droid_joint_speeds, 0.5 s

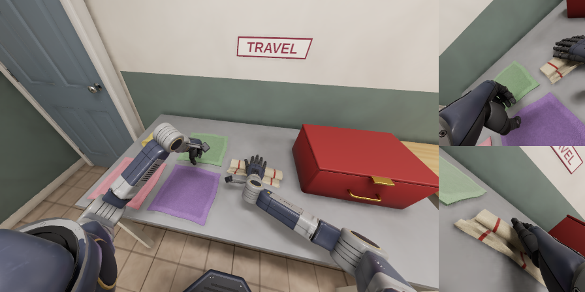R joints 23 45 -89 80 -14 -66 84, 595 -53 777, 38 -5 -93, 92 -11 38, 28, tips 56 104 74, 26 140 101, 4 153 102, -18 145 97, -40 123 85. L joints 48 51 -61 106 35 -90 27, 522 203 926, 0 -1 -100, -100 9 0, 28, tips 15 -25 124, 21 -68 125, 4 -69 125, -12 -69 121, -27 -71 110. Torso joints 539. Base. Head 12 43. Camera 115 17 1406, 72 15 -68, 20 -98 0

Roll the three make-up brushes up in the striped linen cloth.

[-0.02, -0.02, 0.00, -0.04, -0.03, 0.00, 0.03, 0.71, 0.000, 0.000, 0.000, 0.000, 0.000, 0.000, 0.000, 0.000, 0.000, 0.000, 0.000, 0.000, 0.000, 0.000, 0.000, 0.00, 0.00, 0.00, 0.00, 0.00, 0.00, 0.00, 0.71, 0.000, 0.000, 0.000, 0.000, 0.000, 0.000, 0.000, 0.000, 0.000, 0.000, 0.000, 0.000, 0.000, 0.000, 0.000, 0.000, 0.000, 0.000, 0.000, 0.00, 0.00]
